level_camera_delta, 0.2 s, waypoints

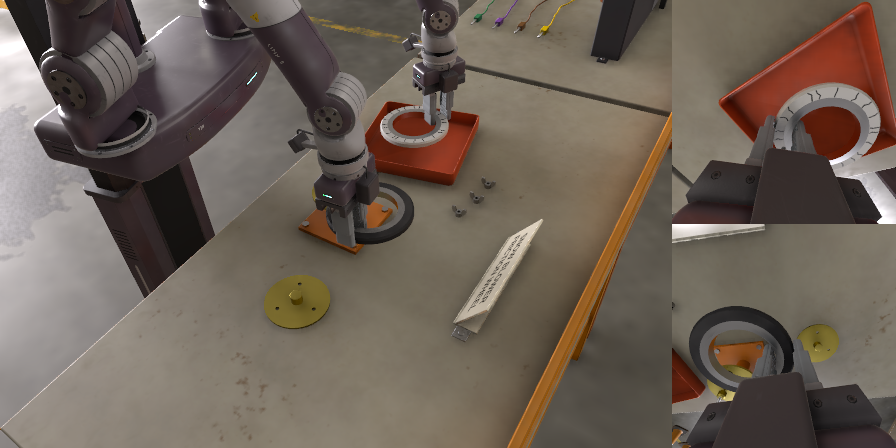R -32 614 624, 1 100 -1, -51 0 -86, 27. L 155 686 1029, 1 100 -1, -91 1 -41, 27. Base. Camera 750, -6 69 72, 100 9 0

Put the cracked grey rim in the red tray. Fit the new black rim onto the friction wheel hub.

R491499543501480500473 L500498499500500501490 B500500500
